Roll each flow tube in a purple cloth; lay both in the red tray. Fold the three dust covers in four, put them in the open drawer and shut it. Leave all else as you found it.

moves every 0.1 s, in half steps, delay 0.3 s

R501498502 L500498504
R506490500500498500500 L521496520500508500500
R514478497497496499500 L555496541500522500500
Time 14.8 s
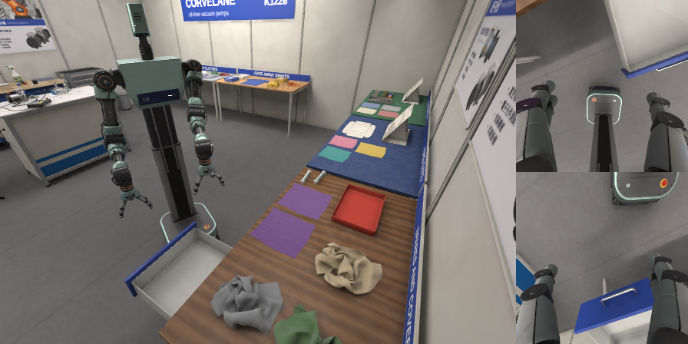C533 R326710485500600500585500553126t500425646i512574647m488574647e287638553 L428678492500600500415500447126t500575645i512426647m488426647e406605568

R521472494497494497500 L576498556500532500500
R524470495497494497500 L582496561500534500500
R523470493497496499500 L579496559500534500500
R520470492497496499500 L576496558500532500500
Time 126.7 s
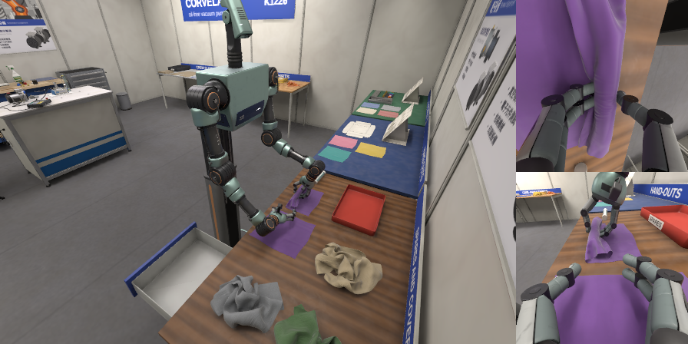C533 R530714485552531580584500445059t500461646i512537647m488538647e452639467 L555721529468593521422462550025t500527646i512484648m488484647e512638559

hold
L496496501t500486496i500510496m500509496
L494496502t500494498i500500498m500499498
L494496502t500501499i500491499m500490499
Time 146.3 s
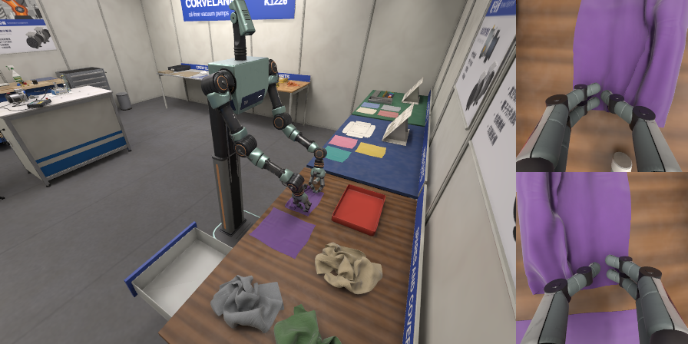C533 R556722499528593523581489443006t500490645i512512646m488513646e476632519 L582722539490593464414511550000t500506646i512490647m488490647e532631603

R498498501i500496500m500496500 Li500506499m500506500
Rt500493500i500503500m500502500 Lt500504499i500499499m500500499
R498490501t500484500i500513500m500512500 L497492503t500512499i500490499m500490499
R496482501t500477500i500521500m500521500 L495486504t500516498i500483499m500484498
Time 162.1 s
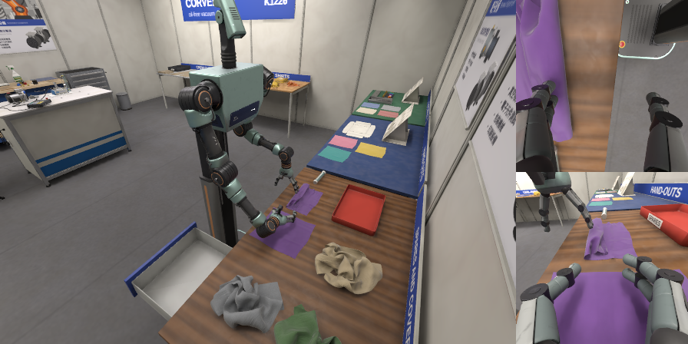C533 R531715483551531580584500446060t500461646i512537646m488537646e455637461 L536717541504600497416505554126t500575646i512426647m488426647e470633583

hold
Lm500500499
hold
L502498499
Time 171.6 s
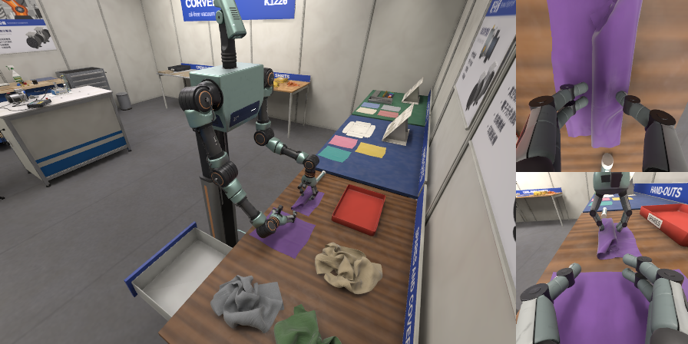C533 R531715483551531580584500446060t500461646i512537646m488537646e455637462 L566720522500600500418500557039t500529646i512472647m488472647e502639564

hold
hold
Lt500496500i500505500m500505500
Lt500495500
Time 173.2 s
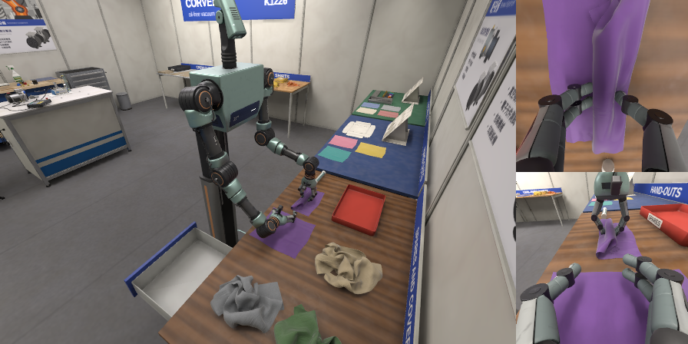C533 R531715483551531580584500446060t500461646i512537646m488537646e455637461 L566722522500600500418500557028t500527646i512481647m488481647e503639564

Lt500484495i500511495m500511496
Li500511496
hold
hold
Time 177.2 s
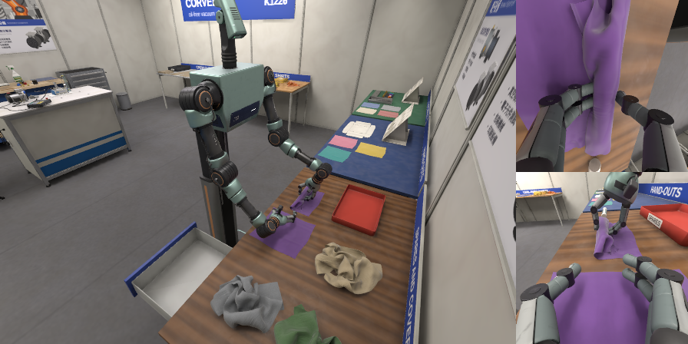C533 R531715483551531580584500446060t500461646i512537646m488537646e455637462 L561721525465591522423459549027t500527645i512483647m488482646e522635552

hold
L496496501t500486496i500510497m500509497
L495494504t500501503i500493503m500493503
L494494502t500530505i500463505m500464505
L496494501499500498500t500544501i500452501m500451501
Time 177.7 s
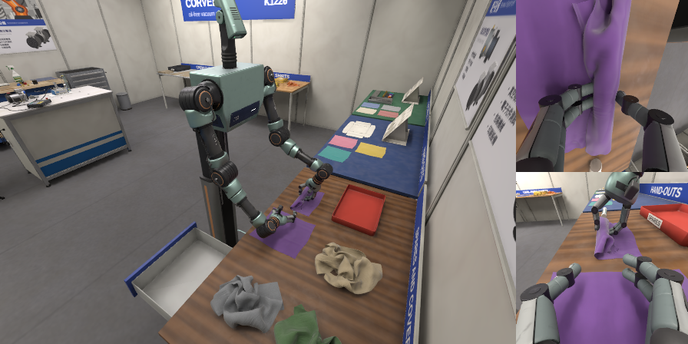C533 R531715483551531580584500446060t500461646i512537646m488537646e455637462 L562721524464591523424458549027t500527645i512483647m488482646e523634552

L494492502497500493500t500543497i500450498m500450498
L493494505494500490500t500523495i500448491m500451492
L494494507491500488500t500510497i500449485m500454487
L496492506491500488500t500504498i500460483m500462484
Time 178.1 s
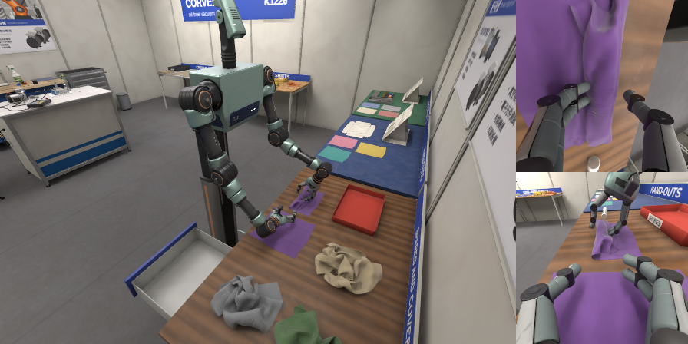C533 R531714483551531580584500446060t500461646i512537646m488537646e455636462 L561719525465591522423458549064t500551651i512469651m488469651e521635553

L495482504493500488500i500487493m500491496
L489476504493500488500i500510505m500509504
L486482508494500490500i500517509m500515508
L487490510495500491500i500514507
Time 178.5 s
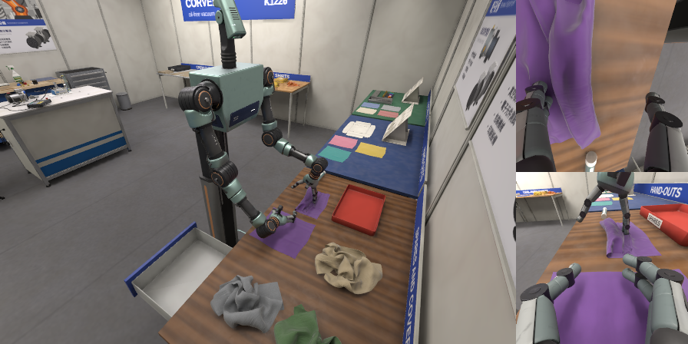C533 R531715483551531580584500446060t500461646i512537646m488537646e455637461 L561717525474595517420469551126t500574646i512411640m488415641e512638558

L488494509495500493500t500499500m500505502
L490496508496500495500m500503501
L490496506496500495500
L486496508497500493500
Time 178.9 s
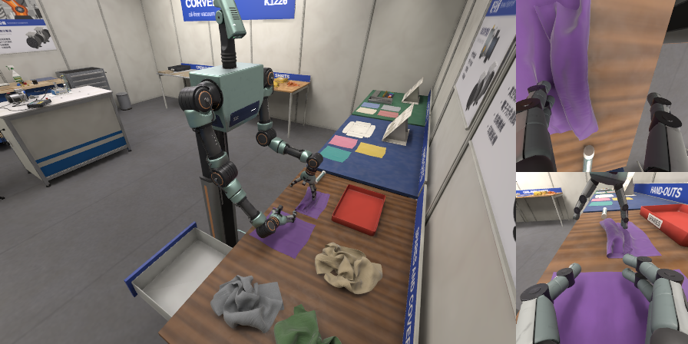C533 R531715483551531580584500446060t500461646i512537646m488537646e455637462 L559713526482598512418479553126t500576645i512422645m488423646e504639562

L486494508497500493500
L487494510495500493500
L487494510495500493500
L488494509495500493500
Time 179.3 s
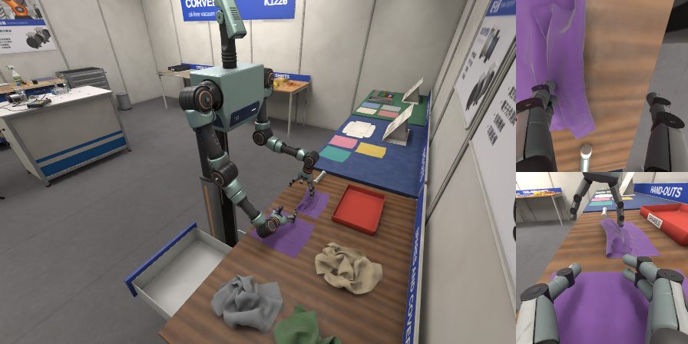C533 R531715483551531580584500446060t500461646i512537646m488537646e455637461 L557713528487599509417484553126t500575645i512425647m488426647e499639566

L490496506496500495500
L488496507496500495500
L488498507498500494500
L486500508498500494500
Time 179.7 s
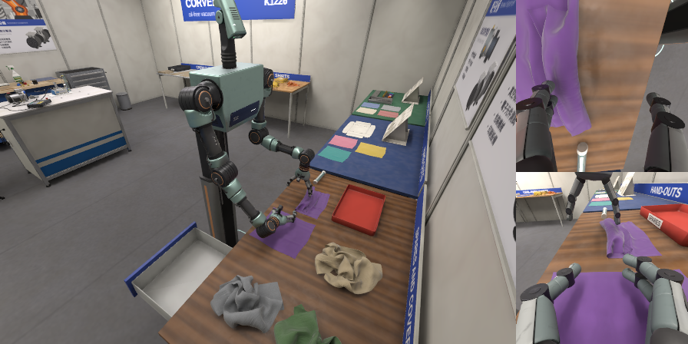C533 R531715483551531580584500446060t500461646i512537646m488537646e455637461 L554711529492600505416490554126t500575645i512425647m488426647e493639569

L488502507
L490502506497500497500
L490502506496500495500
L488502509498500494500
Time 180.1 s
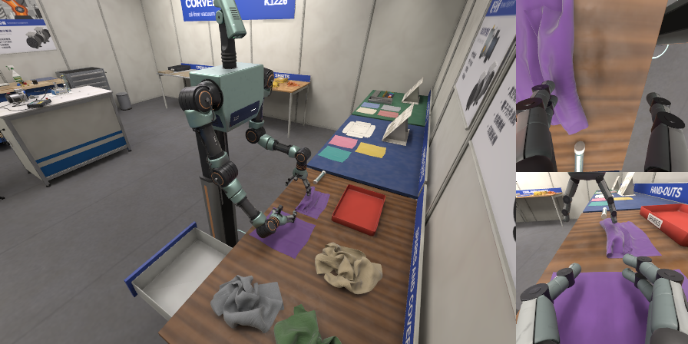C533 R531715483551531580584500446060t500461646i512537646m488537646e455637461 L552711531496600503416495554126t500575645i512425647m488426647e488639571

L488502507499500496500
L488502507497500497500
L488502507496500495500
L488502509
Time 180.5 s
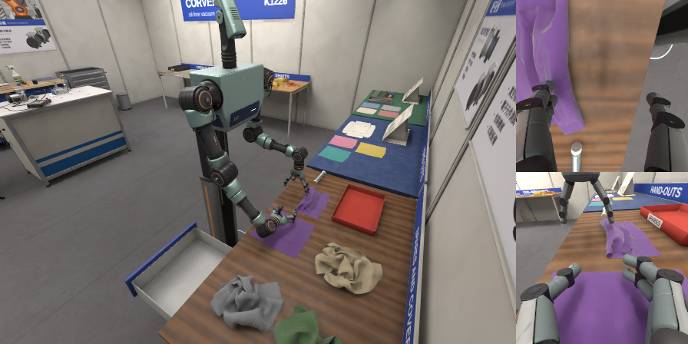C533 R531715483551531580584500446060t500461646i512537646m488537646e455637461 L550712532499600501416498554126t500575645i512425647m488426647e485638574

L488502507499500496500
L490502506499500496500
L488502507497500497500
L490500506496500495500
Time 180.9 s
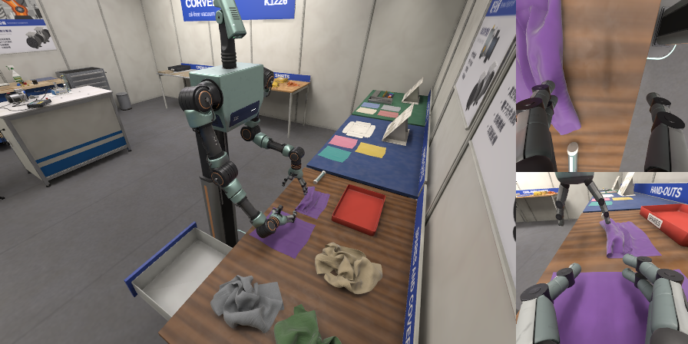C533 R531715483551531580584500446060t500461646i512537646m488537646e455637461 L548713534501600499416501554126t500575645i512425647m488426647e481637576

L493500505
hold
hold
L512502493
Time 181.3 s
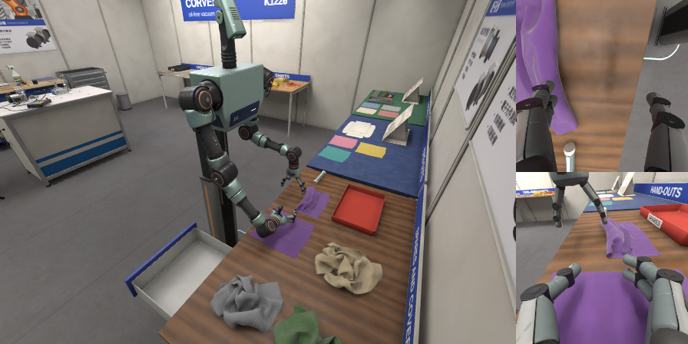C533 R531715483551531580584500446060t500461646i512537646m488537646e455637461 L545713535504600497416505554126t500575645i512425647m488426647e478636578

L525504486
L530504484
L528506485
L516506492
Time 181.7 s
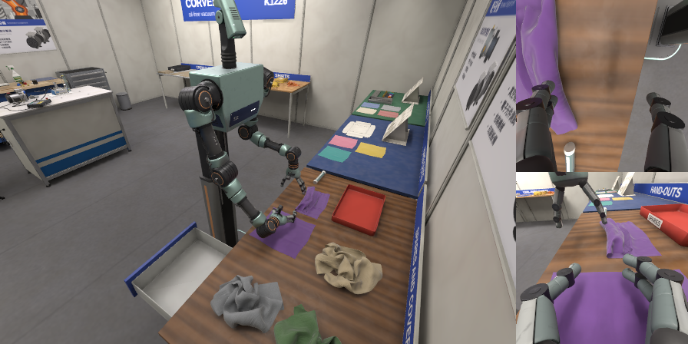C533 R531715483551531580584500446060t500461646i512537646m488537646e455637461 L546714534505600497416506554126t500575645i512425647m488426647e479636578

L504506499
L498508501
L498506501
L498506501
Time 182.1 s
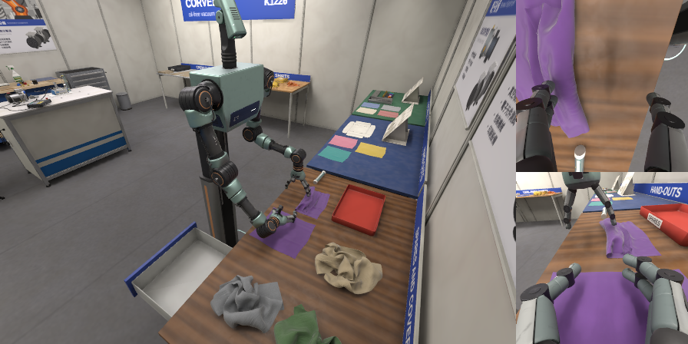C533 R531715483551531580584500446060t500461646i512537646m488537646e455637461 L552715531504600497416505554126t500575645i512425647m488426647e484638575

L498508501
hold
Li500501500
hold
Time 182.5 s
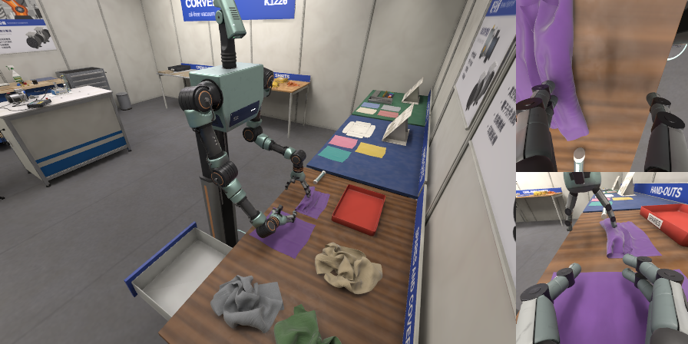C533 R531715483551531580584500446060t500461646i512537646m488537646e455637461 L552717531505600497416505554126t500575645i512425647m488426647e485638575

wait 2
L502500499
L506500498i500502501
L507500497
L507500495i500501500
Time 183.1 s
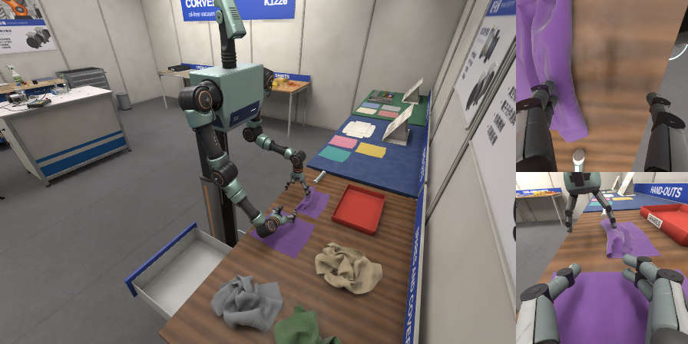C533 R531715483551531580584500446060t500461646i512537646m488537646e455637461 L552718531505600497416506554126t500575645i512425646m488426647e485638575

L505500496
L505498496i500499500
L507500495i500499500
L507500495
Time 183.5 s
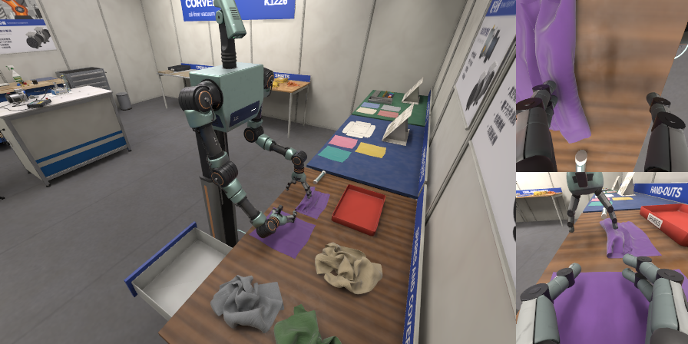C533 R531715483551531580584500446060t500461646i512537646m488537646e455637461 L554718530505600497416505554126t500575645i512427647m488426647e487638574

L507500495
L507500495
L506502498
L506502498
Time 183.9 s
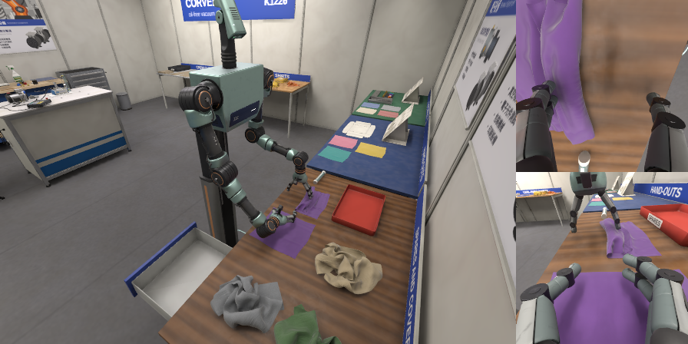C533 R531715483551531580584500446060t500461646i512537646m488537646e455637461 L555719529505600497416506554126t500575645i512426647m488426647e488639573

L505500496
L507500495
L507502495
L505502496
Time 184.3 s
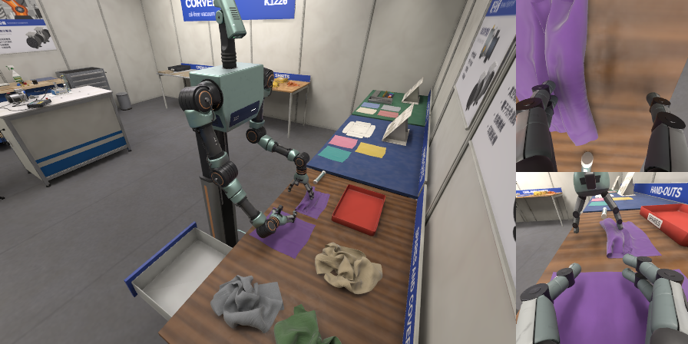C533 R531715483551531580584500446060t500461646i512537646m488537646e455637461 L557719528505600497416505554126t500575645i512426647m488426647e490639572

hold
L500500500
hold
L498498501
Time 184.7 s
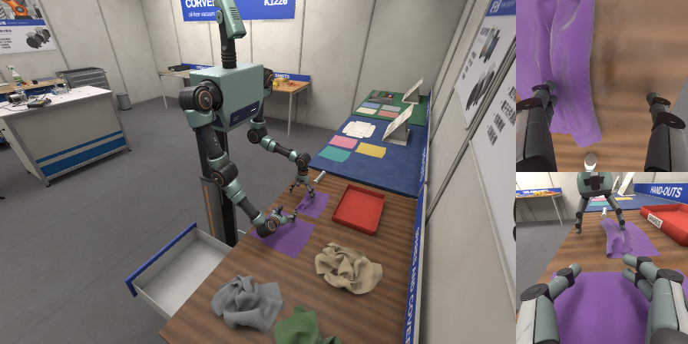C533 R531715483551531580584500446060t500461646i512537646m488537646e455637461 L559720527505600497416505554126t500575645i512426647m488426647e492639571

L498496501
L499488503
L500480504
L500476504
L500476506
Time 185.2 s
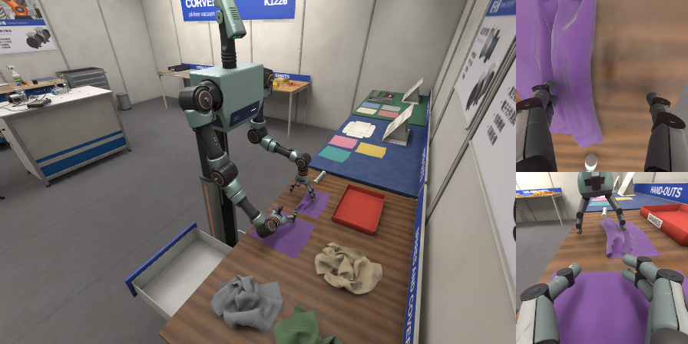C533 R531715483551531580584500446060t500461646i512537646m488537646e455637461 L559720527505600497416506554126t500575645i512426647m488426647e492639571

L492484523
L484494541
L479498551
L480498548
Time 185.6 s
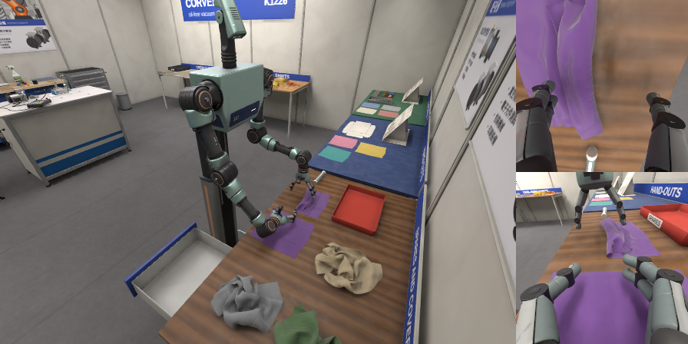C533 R531715483551531580584500446060t500461646i512537646m488537646e455637461 L559715528505600497416506554126t500575645i512426647m488426647e491639572

L478498549
L481498544
L487502528
L495506510
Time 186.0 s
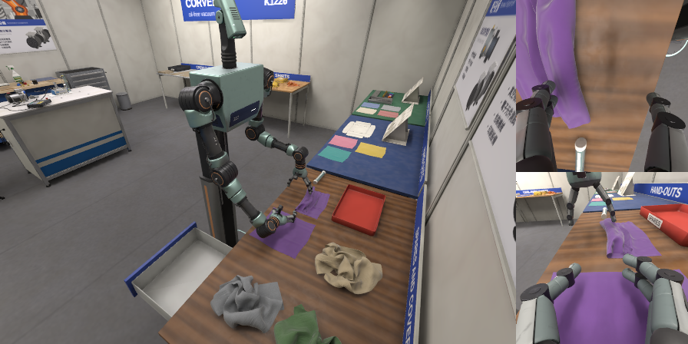C533 R531715483551531580584500446060t500461646i512537646m488537646e455637461 L555715538505600497416506554126t500575645i512426647m488426647e488638582

L498510501
L499510498
L498508501
L498508501
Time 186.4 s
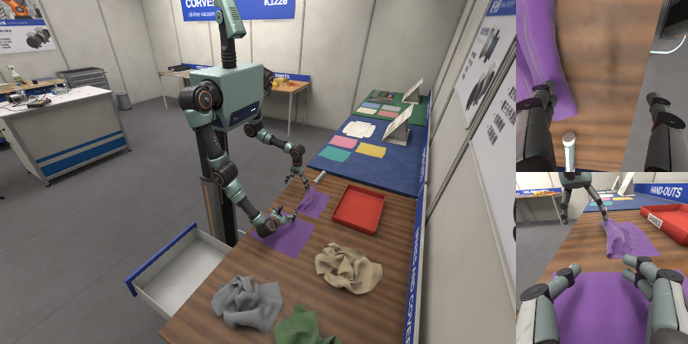C533 R531715483551531580584500446060t500461646i512537646m488537646e455637461 L553715544505600497416506554126t500575645i512426647m488426647e486636588

hold
hold
hold
hold
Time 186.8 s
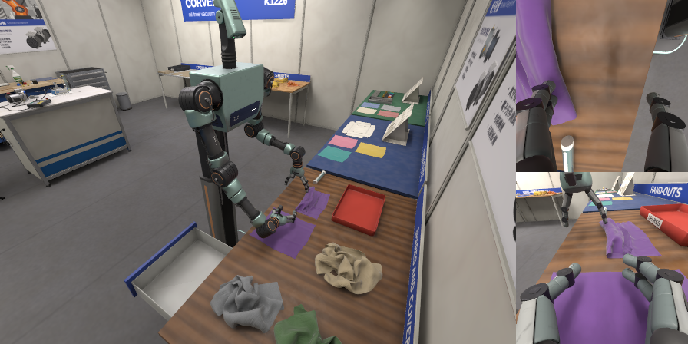C533 R531715483551531580584500446060t500461646i512537646m488537646e455637461 L553718544505600497416506554126t500575645i512426647m488425646e487636588

L498504501
L498506501
Lm500502501
Lm500503501
hold
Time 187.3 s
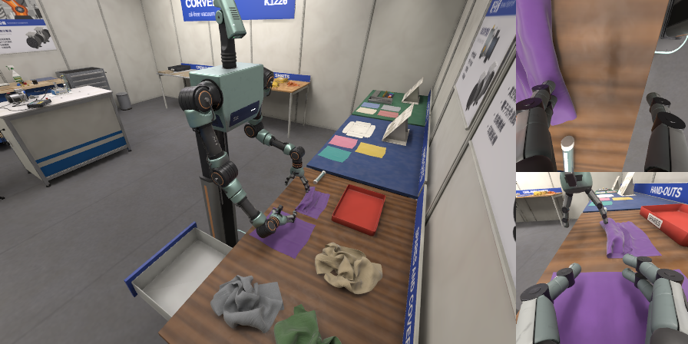C533 R531715483551531580584500446060t500461646i512537646m488537646e455637461 L553718544505600497416506554126t500575645i512426647m488425646e486636587

hold
Lm500504501
L500502500
L503502497m500503502
L505504496i500502500
L505504496
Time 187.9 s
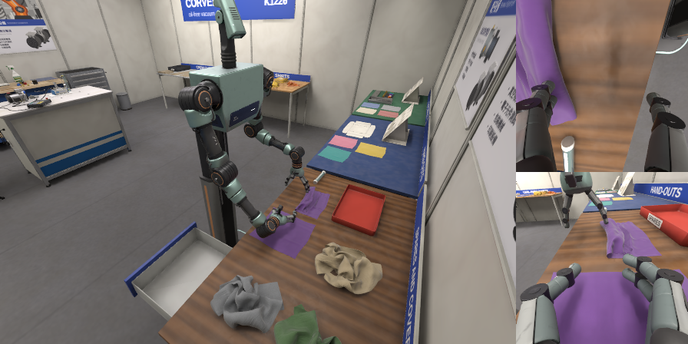C533 R531715483551531580584500446060t500461646i512537646m488537646e455637461 L553718544506600496416507554126t500575645i512425646m488426646e486636588

L505504496
L507504495i500501501m500503501
L509500495m500500499
L507500495m500499499
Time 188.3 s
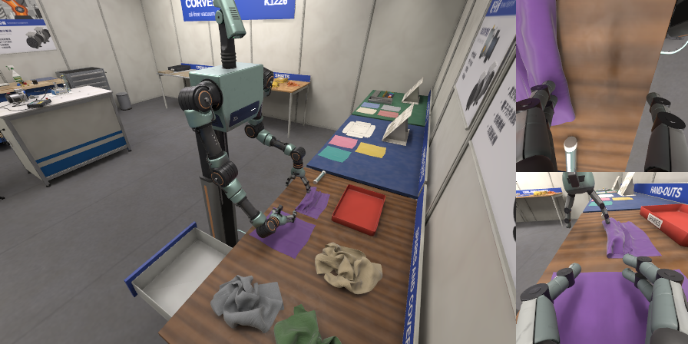C533 R531715483551531580584500446060t500461646i512537646m488537646e455637461 L555718543506600496416507554126t500575645i512427646m488426647e487637587

L505500496m500498499
L505500496
L507500495i500499500
L509502495
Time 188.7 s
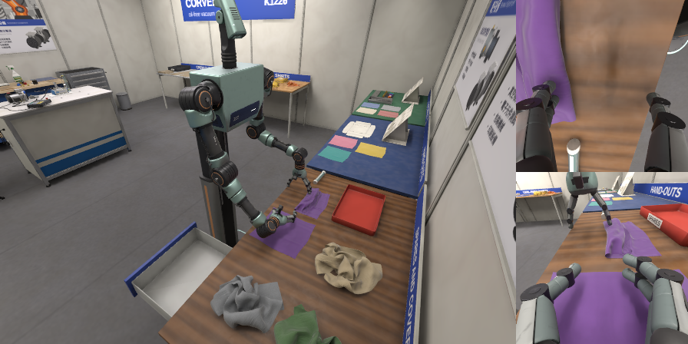C533 R531715483551531580584500446060t500461646i512537646m488537646e455637461 L557719542505600497416506554126t500575645i512426647m488427647e490637585

L509502495
L507502495i500501500
L507502495
L507502495
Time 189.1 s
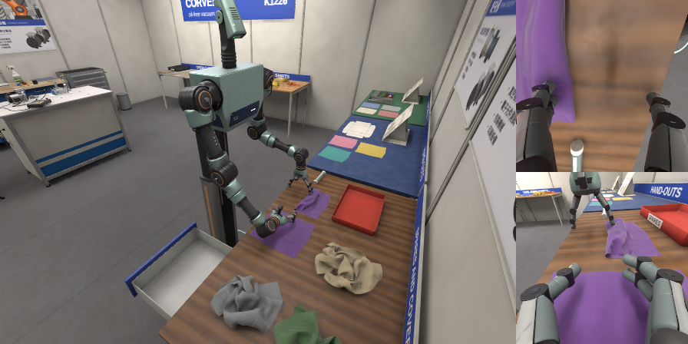C533 R531715483551531580584500446060t500461646i512537646m488537646e455637461 L558719540505600497416506554126t500575645i512425647m488427647e491638584

hold
L500498500
hold
hold
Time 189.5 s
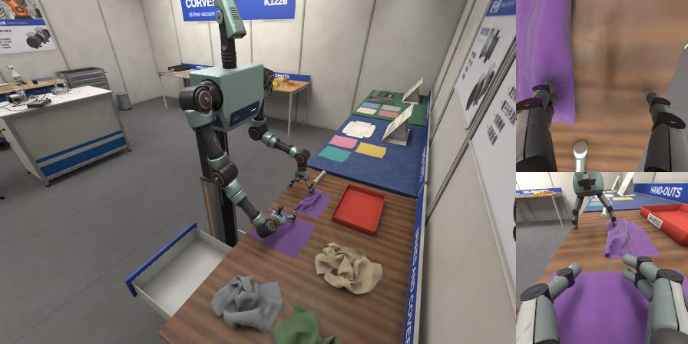C533 R531715483551531580584500446060t500461646i512537646m488537646e455637461 L560720539505600497416506554126t500575645i512427647m488427647e493638582

L498488501
L498476501
L496472501
L496474501
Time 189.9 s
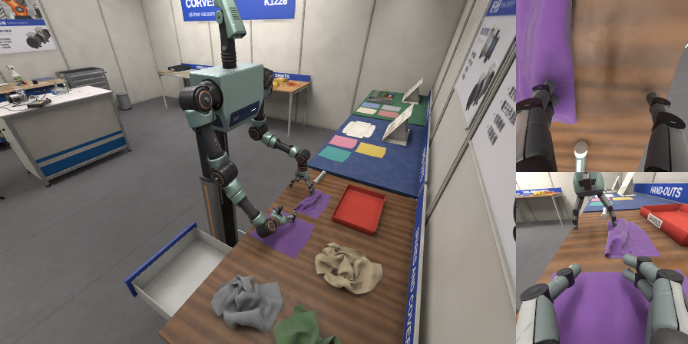C533 R531715483551531580584500446060t500461646i512537646m488537646e455637461 L560720539505600497416505554126t500575645i512427647m488427647e493638582

L498484501
hold
hold
L503496492t500495500i500504500m500504500
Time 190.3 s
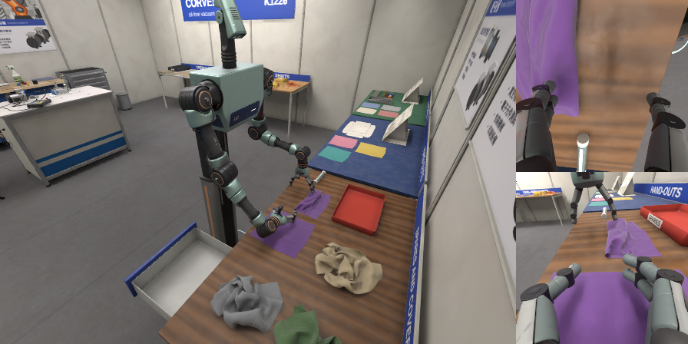C533 R531715483551531580584500446060t500461646i512537646m488537646e455637461 L560715539505600497416506554126t500575645i512426647m488427647e492638583

L508494486t500487500i500512500m500512500
L509494484501500502500t500488500
L507496484t500490500i500510500m500510500
L507496484t500493500i500510500m500511500
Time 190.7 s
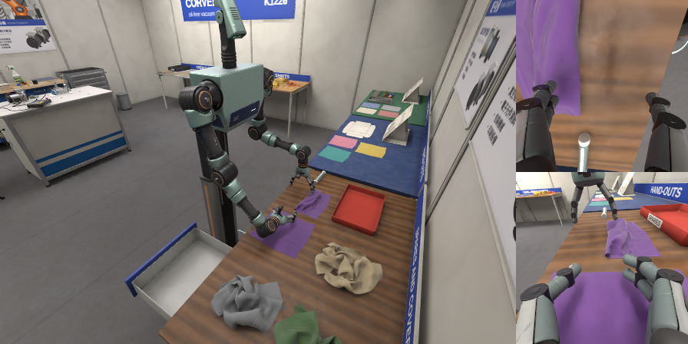C533 R531715483551531580584500446060t500461646i512537646m488537646e455637461 L561714538505600497416506554125t500572646i512429647m488429647e493638583

L507494484t500495500i500511500m500511500
L507494484501500502500t500495500i500511500m500511500
L508494482t500494500i500511500m500511500
L508494482t500493500i500511500m500511500
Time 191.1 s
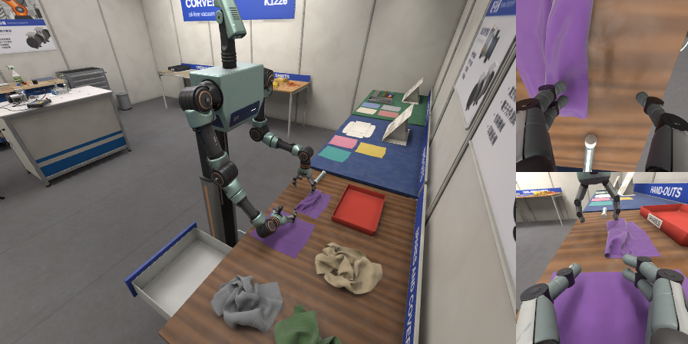C533 R531715483551531580584500446060t500461646i512537646m488537646e455637461 L563713535504600497416504554097t500558646i512444647m488444647e495639579

L507494484502500499500t500492500i500511500m500511500
L507494484t500492500i500511500m500511500
L507496484t500491500i500505500m500505500
L507496484501500502500t500491500i500505500m500505500
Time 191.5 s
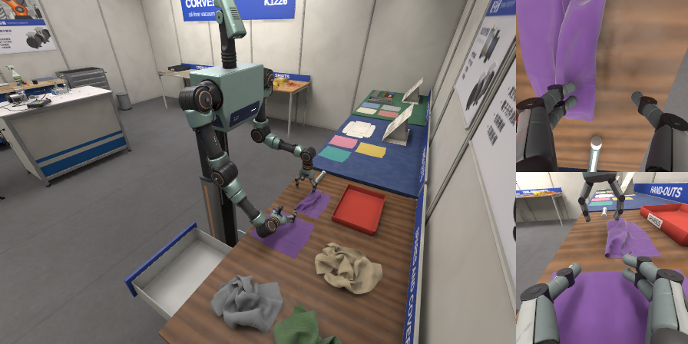C533 R531715483551531580584500446060t500461646i512537646m488537646e455637461 L565712531503600498416503554077t500551646i512457647m488457647e497639575

L507494484t500491500
L509494484t500498499i500504499m500504499
L509494484t500490498i500510498m500510498
L507494484t500498500i500502500m500502500
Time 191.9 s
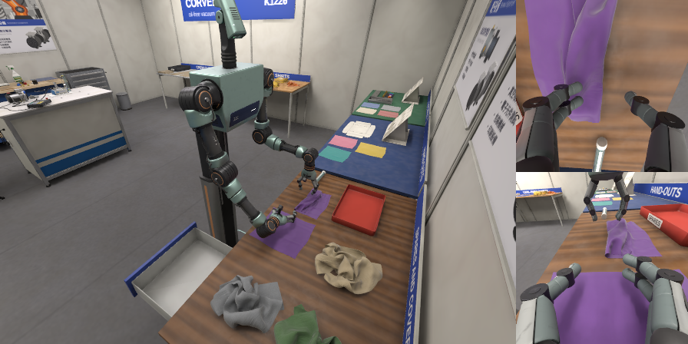C533 R531715483551531580584500446060t500461646i512537646m488537646e455637461 L567712527502600499416502554059t500541646i512465647m488465647e499640571

L507494484501500502500t500490499i500505499m500505499
L507496484t500500501i500496501m500495501
L508496486
L509494484
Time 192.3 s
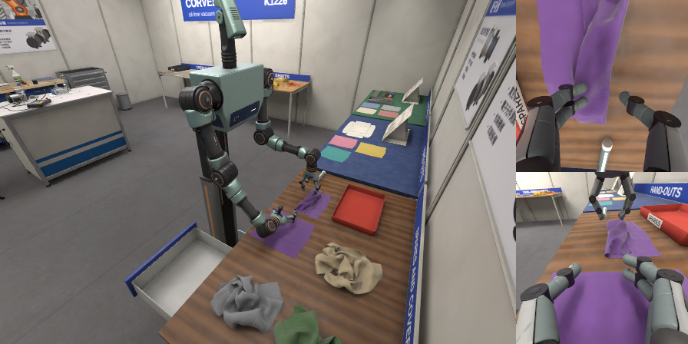C533 R531715483551531580584500446060t500461646i512537646m488537646e455637461 L569711523502600499416502554046t500534645i512471646m488471646e501640567

L507494484i500498500m500498500
L507494484501500502500t500501500
L507496484
hold
